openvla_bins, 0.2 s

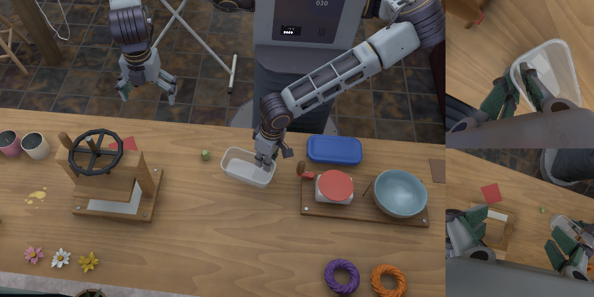R -191 -138 1009, 4 53 84, 99 9 -10, 112. L 130 42 1178, -3 60 80, -58 64 -50, 13. Camera 1913, -3 -53 -84

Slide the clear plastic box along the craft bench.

127 128 128 128 128 128 255 128 128 128 128 129 127 80
